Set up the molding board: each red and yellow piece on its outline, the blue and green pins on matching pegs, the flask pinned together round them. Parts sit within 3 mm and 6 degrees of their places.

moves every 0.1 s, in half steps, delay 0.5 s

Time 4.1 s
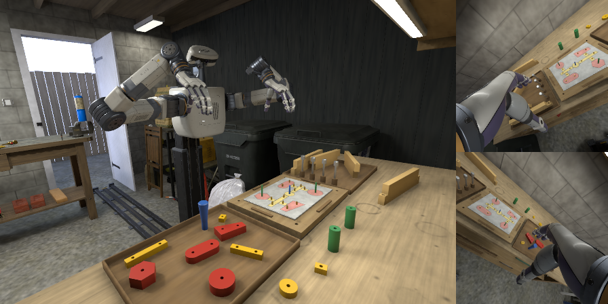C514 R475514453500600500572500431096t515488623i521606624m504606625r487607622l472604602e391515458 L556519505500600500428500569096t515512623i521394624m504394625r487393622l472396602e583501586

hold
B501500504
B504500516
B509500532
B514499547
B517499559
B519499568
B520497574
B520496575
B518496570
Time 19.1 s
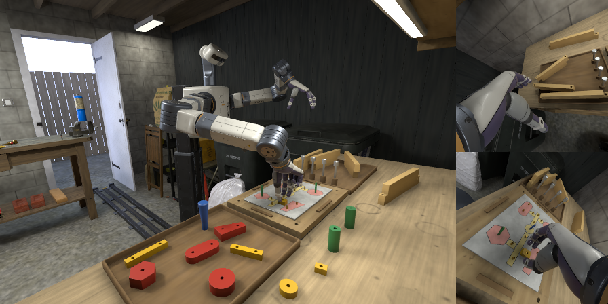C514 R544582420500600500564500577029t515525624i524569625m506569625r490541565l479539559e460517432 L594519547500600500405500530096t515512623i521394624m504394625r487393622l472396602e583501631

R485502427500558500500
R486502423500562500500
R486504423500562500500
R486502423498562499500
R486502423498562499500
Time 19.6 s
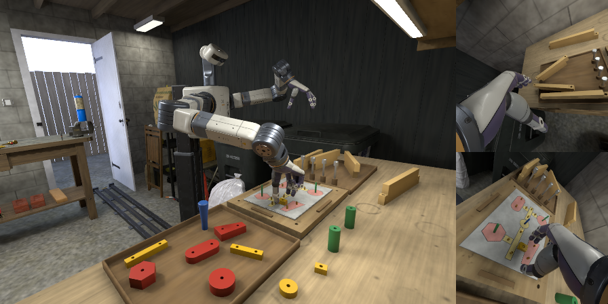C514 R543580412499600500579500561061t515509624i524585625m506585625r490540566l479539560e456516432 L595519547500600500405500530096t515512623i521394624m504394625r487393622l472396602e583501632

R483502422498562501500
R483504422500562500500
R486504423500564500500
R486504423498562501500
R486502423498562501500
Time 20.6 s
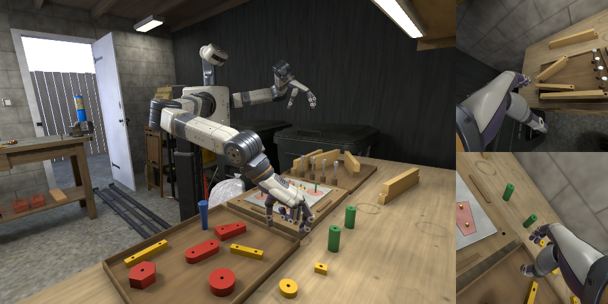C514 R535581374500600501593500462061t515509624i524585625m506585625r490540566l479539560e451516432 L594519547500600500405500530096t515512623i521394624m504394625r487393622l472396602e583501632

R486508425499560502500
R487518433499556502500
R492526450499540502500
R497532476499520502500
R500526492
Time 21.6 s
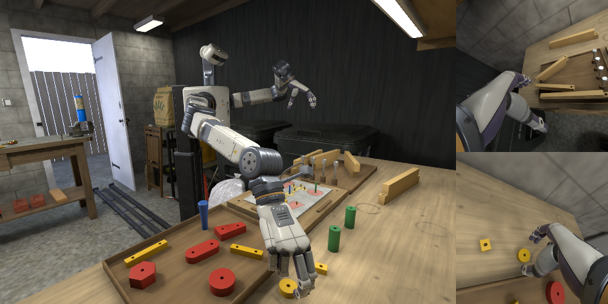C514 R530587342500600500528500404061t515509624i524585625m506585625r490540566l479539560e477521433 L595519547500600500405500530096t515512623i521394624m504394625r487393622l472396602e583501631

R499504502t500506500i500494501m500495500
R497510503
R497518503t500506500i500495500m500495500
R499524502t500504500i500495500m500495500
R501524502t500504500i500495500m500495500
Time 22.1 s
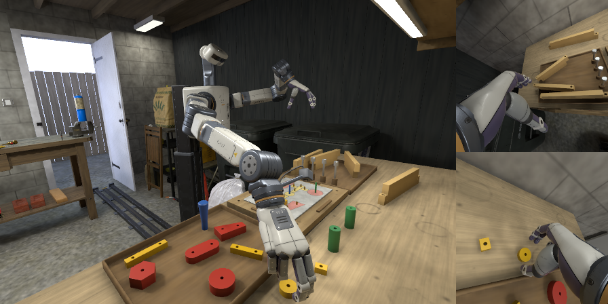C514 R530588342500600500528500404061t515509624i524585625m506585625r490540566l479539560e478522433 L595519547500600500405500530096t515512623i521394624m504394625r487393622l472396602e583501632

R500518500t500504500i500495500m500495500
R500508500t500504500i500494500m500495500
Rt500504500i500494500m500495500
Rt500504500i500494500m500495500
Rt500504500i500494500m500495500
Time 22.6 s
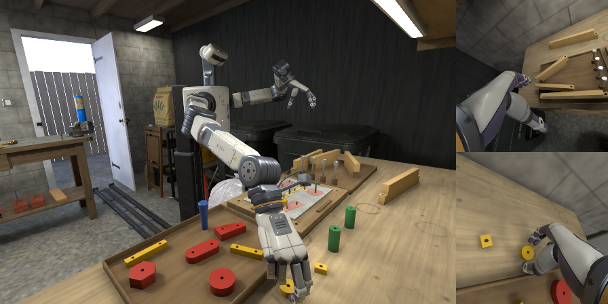C514 R529593343500600500528500404045t515517624i524576626m506576625r490540566l479539560e478523433 L594519547500600500405500530096t515512623i521394624m504394625r487393622l472396602e583501632

Rt499500500i500499500m500495500
Rm500495500
Rt500506499i499495499m500499499
Rt501515497i499491498m500496498r500500498l500501498
Rt502519496i499491498m500495498r500500497l501500497
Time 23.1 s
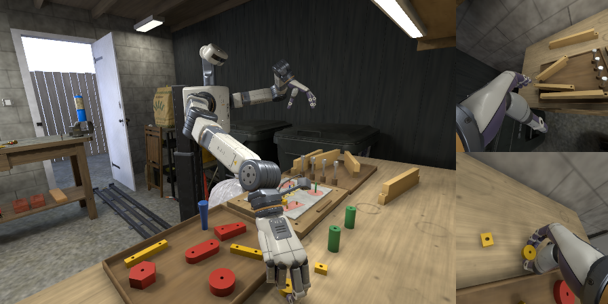C514 R529594343500600500528500404032t515521625i524568626m506569625r490540566l479539560e478524433 L594519547500600500405500530096t515512623i521394624m504394625r487393622l472396602e583501632

Rm500494498r500500497l501500497
Ri499490497m500493497r500500497l501501497
Rt502517496r500500497l501500497
Rt502518496i498489497r500500497l500500498
R500494500r500501497l500500498
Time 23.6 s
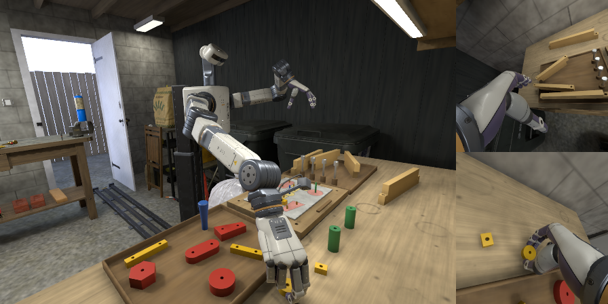C514 R529594343500600500528500404030t515522624i524566626m506567625r490540565l479539559e478524433 L594519547500600500405500530096t515512623i521394624m504394625r487393622l472396602e583501632

R500482500t503519495m500493498r500501497l500500498
R504466513t503520495l500501498
R512454540500496500500r500501498e440452488
R518456570500494500500t502520495i498488497m500492497l500501499e424452489
R523468593500494500500t502522494i498487496m500491497r500501499l500501499
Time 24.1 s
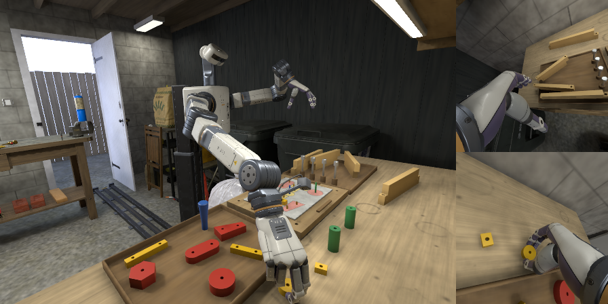C514 R529594343500600500528500404029t515522624i524566626m506566625r490540560l479539554e478524433 L594519547500600500405500530096t515512623i521394624m504394625r487393622l472396602e583501632

R526478605500492500500r499501499l500501499
R529484608502492499500
R531488608502492501500t503523494r500501499
R531488608502492501500
R531486608502490499500
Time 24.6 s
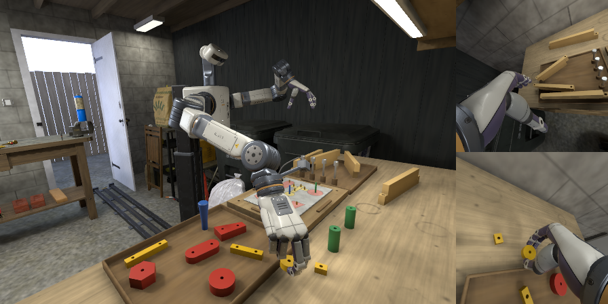C514 R532585352500600500530499405029t515523624i524567626m506566625r490541557l478541552e468516431 L594519547500600500405500530096t515512623i521394624m504394625r487393622l472396602e583501632

R531486608502490499500
R529486608501492502500
R529488608501492502500
R532488609502492499500
R531488608502492499500
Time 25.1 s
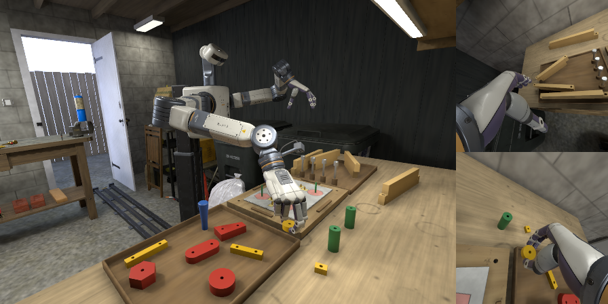C514 R540580382500600499537499407028t515523624i524566626m506566625r490543556l478542551e453514432 L595519547500600500405500530096t515512623i521394624m504394625r487393622l472396602e583501632

R531486608502492501500
R531486608501492502500e534494494
R530488604500492500500e538492495
R527492594502492499500e538494495
R520500575502492501500e537500498
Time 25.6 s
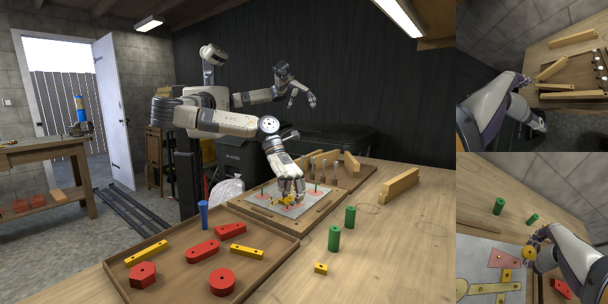C514 R547577407501600499543499410028t515523624i524566626m506566625r490543556l478542551e453514432 L594519547500600500405500530096t515512623i521394624m504394625r487393622l472396602e583501632

R513508546e527500498
R507510523
R502506508
hold
hold
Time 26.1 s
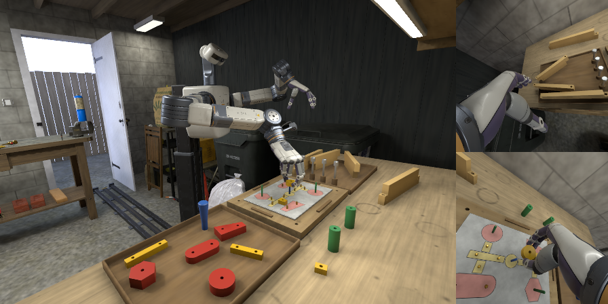C514 R554574435500600500550500413028t515523624i524566626m506566625r490543556l478542551e463513431 L595519547500600500405500530096t515512623i521394624m504394625r487393622l472396602e583501632

hold
R498502499
R494504500
R494508500499500498500
R496510501
R498512501
R500512500
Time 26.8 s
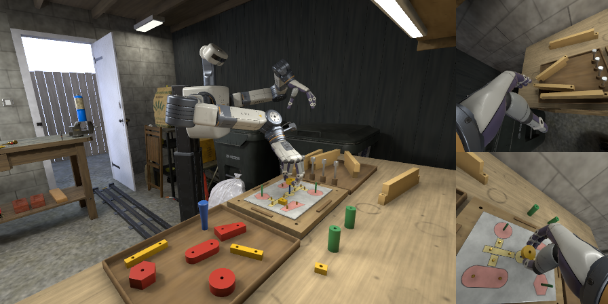C514 R555576438500600500550500414028t515523624i524566626m506566625r490543556l478542551e465513431 L594519547500600500405500530096t515512623i521394624m504394625r487393622l472396602e583501632

R500512500
R500512500
R500512500
R500512500
R500512500
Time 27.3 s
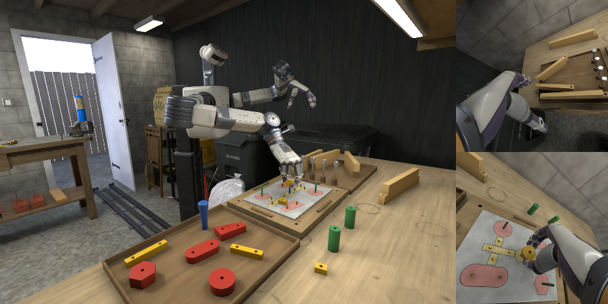C514 R554578438501600500550500414028t515523624i524566626m506566625r490543556l478542551e464513431 L594519547500600500405500530096t515512623i521394624m504394625r487393622l472396602e583501632

R500512500
R500512500
R500512500
R500512500
R500512500
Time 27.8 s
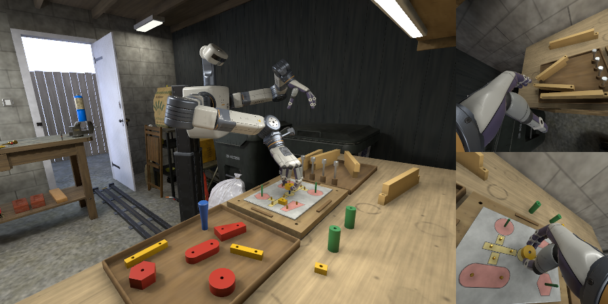C514 R554581438501600500550500414028t515523624i524566626m506566625r490543556l478542551e464514431 L594519547500600500405500530096t515512623i521394624m504394625r487393622l472396602e583501632

R500512500
R500512500
R500508500
hold
hold
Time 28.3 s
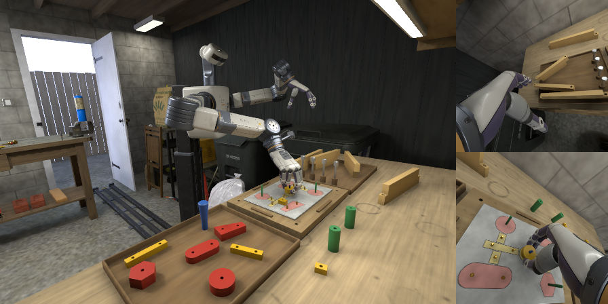C514 R554584438501600500550500414028t515523624i524566626m506566625r490543556l478542551e465515431 L594519547500600500405500530096t515512623i521394624m504394625r487393622l472396602e583501632

hold
Rt501512498i499493499m500496499
R500500500t500501500i500500501m500499500
Rt500498500i500502500m500502500
R501498502t500496500i500504499m500504500
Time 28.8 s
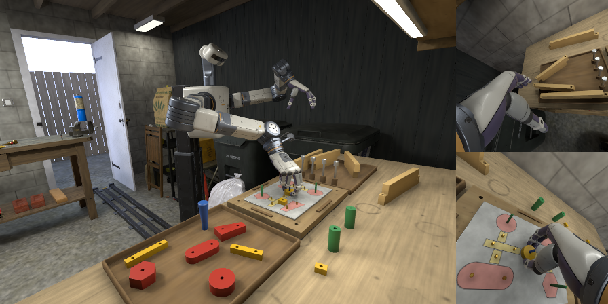C514 R554586438501600500550499414029t515522625i524567626m506566625r490543556l478542551e465515431 L594519547500600500405500530096t515512623i521394624m504394625r487393622l472396602e583501632

R501488502t500491500i500512499m500512500r500499502l500499501
R500474500500498500500t500484499i500519499m500518499r500498506l501497503
R494452493500492500500t500490500i500514500m500514500r500499504l501498505
R486436487500482500500i500506500r500499503
R474452476500464500500r500499505l500500502
R464480469500448500500l500500502
R458500462500440500500r500501503
R455504461502438499500r500500502l500500502
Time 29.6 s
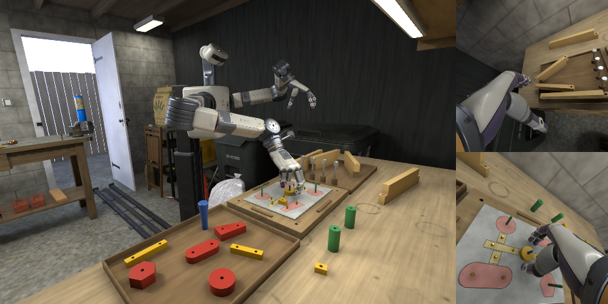C514 R554582438501600500551500414059t515509624i524583625m506582625r490541559l479539553e465515431 L595519547500600500405500530096t515512623i521394624m504394625r487393622l472396602e583501632

R455504461502438499500
R456504463500438500500l500500502
R455504461500436500500e454504520
R457504460500436500500e467506516
R457504460500438500500e480508510
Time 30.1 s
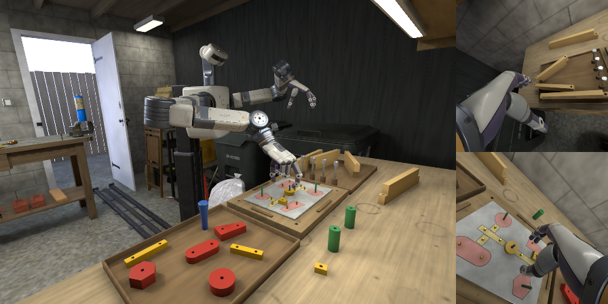C514 R546575431500600500580500440064t515507625i524586626m506586625r490541565l478539557e447513433 L594519547500600500405500530096t515512623i521394624m504394625r487393622l472396602e583501632

R458504462500438500500
R458504464500436500500
R458502464499436498500
R458502464499436498500
R458504462500438500500
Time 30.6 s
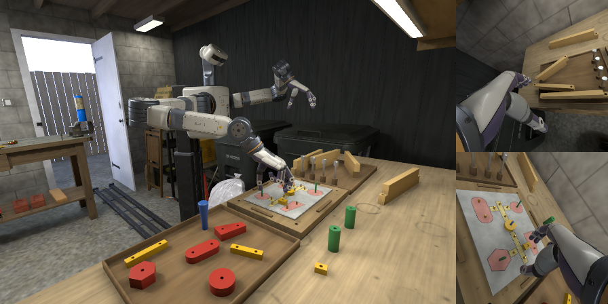C514 R535576421500600501600500490064t515507625i524586626m506586625r490540566l478539559e433514438 L594519547500600500405500530096t515512623i521394624m504394625r487393622l472396602e583501632

R458504462500438500500
R458504462500438500500
R458504462501436502500
R458504462501436502500
R458506462501436502500
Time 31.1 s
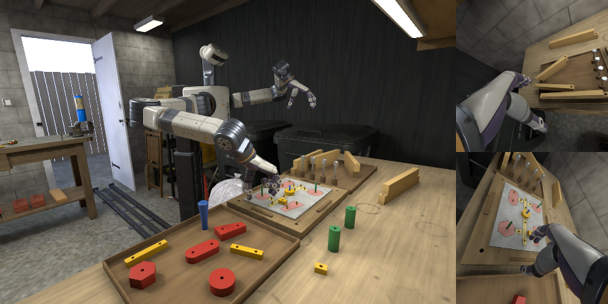C514 R524576411500600500590500544064t515507625i524586626m506586625r490540566l478539559e433514437 L594519547500600500405500530096t515512623i521394624m504394625r487393622l472396602e583501632

R456506463498438501500
R456504463498438501500
R456504463499438502500
R458504462499436502500
R458508462499438502500e563500496 Le500502500
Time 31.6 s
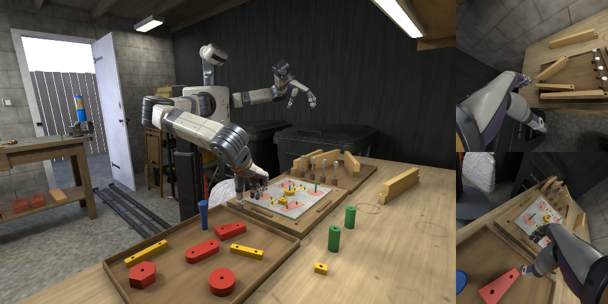C514 R513577402501600501554499584064t515507625i524586626m506586625r490540566l478539559e445513434 L594519547500600500405500530096t515512623i521394624m504394625r487393622l472396602e583501632

R460514464499442502500
R466522468499450502500
R478530481499468502500
R489532491
R498520499
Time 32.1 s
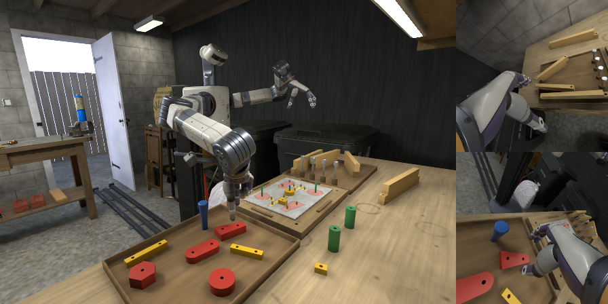C514 R502578393501600501503499600064t515507625i524586626m506586625r490540566l478539559e460514432 L594519547500600500405500530096t515512623i521394624m504394625r487393622l472396602e583501631

R500508500
hold
hold
hold
R502506501t500504500i500495500m500495500
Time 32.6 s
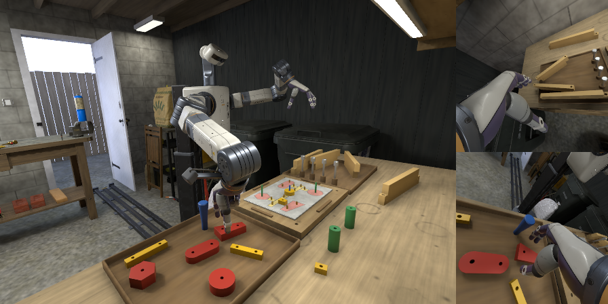C514 R496584387500600501474499596064t515507625i524586626m506586625r490540566l478539559e470516432 L594519547500600500405500530096t515512623i521394624m504394625r487393622l472396602e583501631

R502514501
R501524502i500495500m500495500
R501532502t500504500i500495500m500495500
R500528500i500495500m500495500
R500520500t500504500i500495500m500495500
R500510500t500504500i500495500m500495500
Rt500504500i500494500m500495500
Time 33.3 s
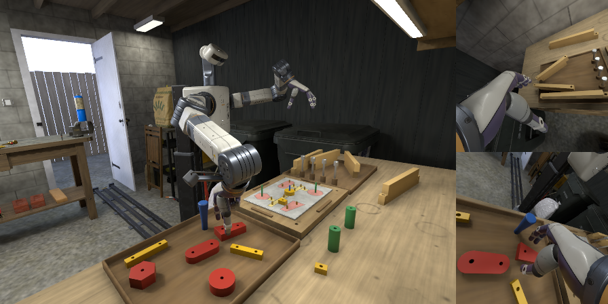C514 R497586388500600500474500596057t515510625i524582626m506582625r490540566l478539559e471517432 L594519547500600500405500530096t515512623i521394624m504394625r487393622l472396602e583501631

Rt500504500i500494500m500495500
Rt500505500i500494500m500495500
Rt500505500i500494500m500495500
Rt500502499i500498499m500499499
Rt500510498i499496498m500496498r500500499l501500499
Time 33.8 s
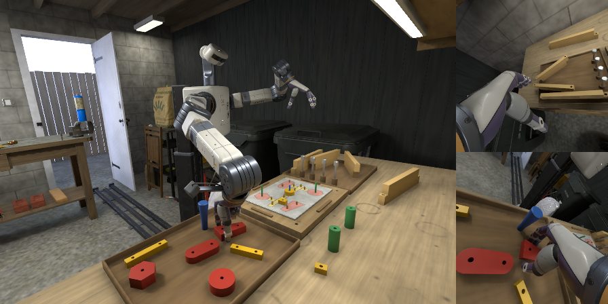C514 R497592388500600500474500597045t515515625i524575626m506575625r490540566l478539559e473520432 L594519547500600500405500530096t515512623i521394624m504394625r487393622l472396602e583501631

Rt501519496i499492498m500493497r500500497l501500497
Rt502523495i498489498m500490497
Rr500500497l501500497
Rt502522495i498488497m499489497r500500497
R500494500l500500498
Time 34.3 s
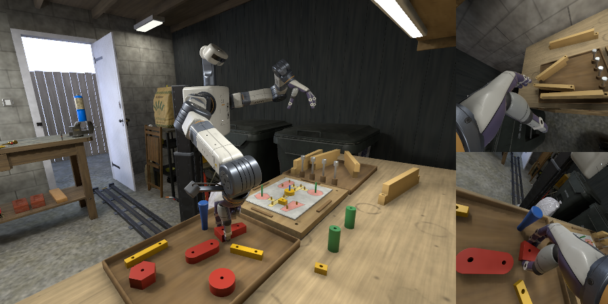C514 R497592388500600500474500596036t515518625i524568626m506569626r490540566l478539559e473520432 L594519547500600500405500530096t515512623i521394624m504394625r487393622l472396602e583501631

R502482501500502500500r500500497l500500498
R510474505500516500500
R524474512500536500500r499500497l500501498
R534480517500550500500
R542484521500558500500
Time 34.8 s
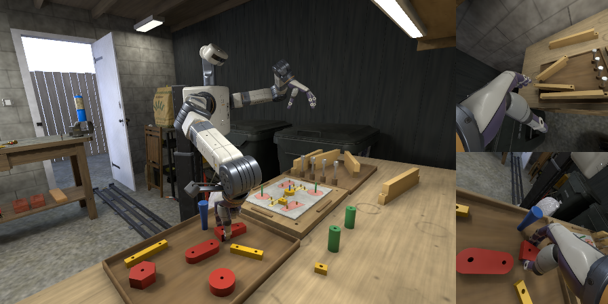C514 R497592388500600500474500596033t515520624i523568626m507568625r491540562l479539556e473520432 L594519547500600500405500530096t515512623i521394624m504394625r487393622l472396602e583501631

R542488523500562500500i499488497r500501499l500501499e453482497
R544488523500564500500
R542490523500564500500
R544490523499566498500r500502499l500501499
R542490523499566498500
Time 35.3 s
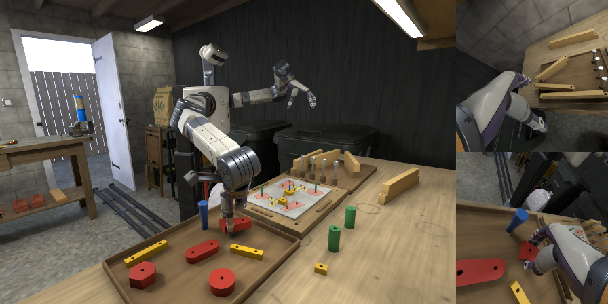C514 R501587390500600500494500600033t515520624i523568626m506568625r490540558l479540552e469518432 L594519547500600500405500530096t515512623i521394624m504394625r487393622l472396602e583501631

R544490523499564498500
R544490523499564498500
R544490523499564498500
R544490523499564498500
R544490521499564498500
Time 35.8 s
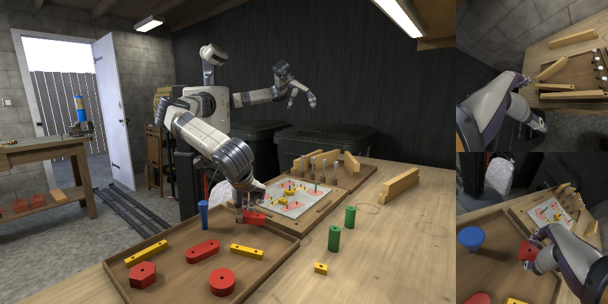C514 R512584395499600500548501588033t515520624i523568626m506568625r490541557l478541551e456514432 L595519547500600500405500530096t515512623i521394624m504394625r487393622l472396602e583501631

R542490523499564498500
R542490523500564500500
R544492523500564500500
R544492523500566500500
R544490523499566498500
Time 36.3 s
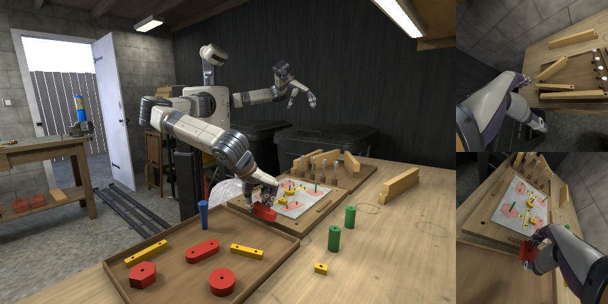C514 R523581401499600500588500548033t515520624i523568626m506568625r490542556l478542551e442514434 L594519547500600500405500530096t515512623i521394624m504394625r487393622l472396602e583501631

R545490524500564500500
R546488522500564500500
R546490522500566500500
R544490521498566499500
R544490521498566499500
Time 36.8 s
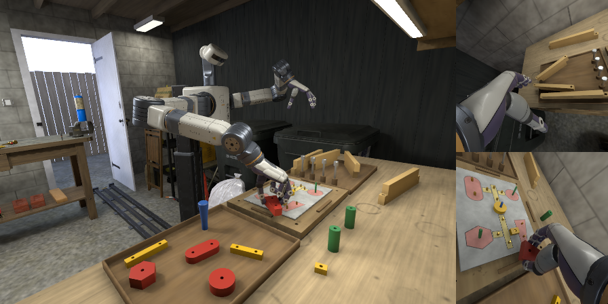C514 R534579407499600500600501494033t515520624i523568626m506568625r490542556l478542551e437513436 L594519547500600500405500530096t515512623i521394624m504394625r487393622l472396602e583501631

R544496521499564498500t501523495r499501499e571500486
R541508519500560500500e579498485
R531518514500544500500e566500489
R517528508500524500500
R502524501
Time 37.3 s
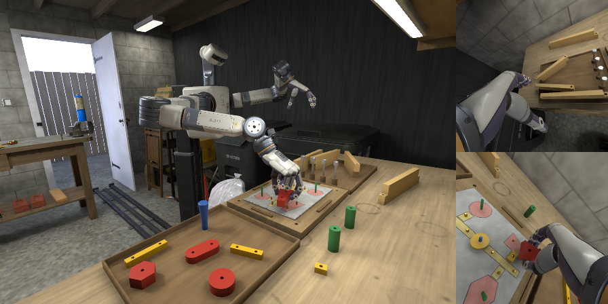C514 R547576413500600500578500437033t515520624i523568626m506568625r490542556l478542551e447514433 L594519547500600500405500530096t515512623i521394624m504394625r487393622l472396602e583501631

R498514501
R498504501
hold
hold
hold
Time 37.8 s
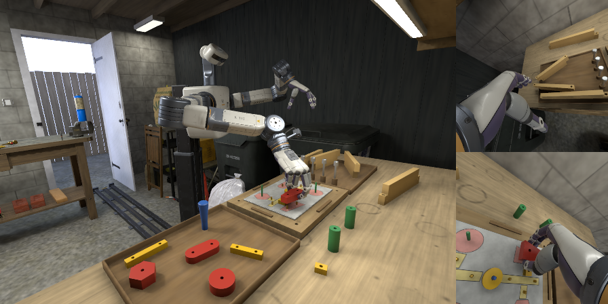C514 R554579417501600500550500413033t515520625i523568626m506568625r489543556l478542551e459514432 L595520547500600500405500530096t515512623i521394624m504394625r487393622l472396602e583501631

R498502501500498500500
R498506501500496500500
R498508501
R500510500
R500510500
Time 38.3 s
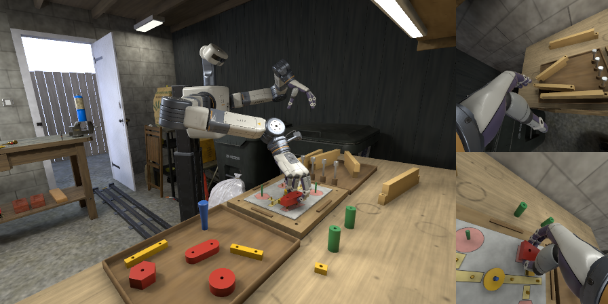C514 R554581417501600500549500413033t515520625i523568626m506568625r489543556l478542551e460514432 L595519547500600500405500530096t515512623i521394624m504394625r487393622l472396602e583501631

R500510500
R500510500
R500510500
R500510500
R500510500
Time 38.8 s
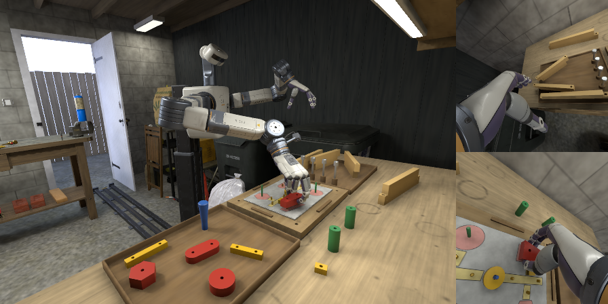C514 R554582417501600500551500414033t515520625i523568626m506568625r489543556l478542551e459514432 L594519547500600500405500530096t515512623i521394624m504394625r487393622l472396602e583501631

hold
hold
hold
Rt501517497i499491498m500493498
R500502500t500506499i500497499m500498499
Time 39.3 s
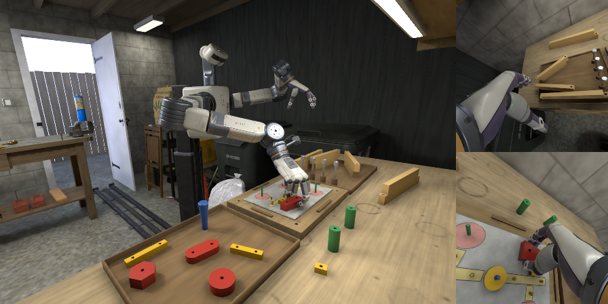C514 R554585417501600500551500414033t515520625i523568626m506568625r489543556l478542551e460515432 L594519547500600500405500530096t515512623i521394624m504394625r487393622l472396602e583501631

R500500500t500499500i500501500m500501500
R500498500t500497500i500503500m500503500
R500486500t500495500i500505500m500505500
R500470500t500491500i500513500m500512500r500498504l501498504
R500442500t500495500i500510500m500509500r500499504l500499503
R500418500t500499500i500505500r500498507l501498506
R500402500l500499503
R500404500r500500503l500500503
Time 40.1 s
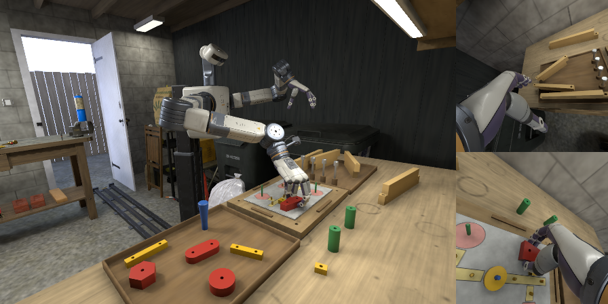C514 R554585417501600500551500414039t515517625i524571626m506571625r489543556l478542551e460515432 L594519547500600500405500530096t515512623i521394624m504394625r487393622l472396602e583501631

R500426500r500500502l500500502
R500452500r500500502
R500476500l501500501
Rr500500501l501500501
hold
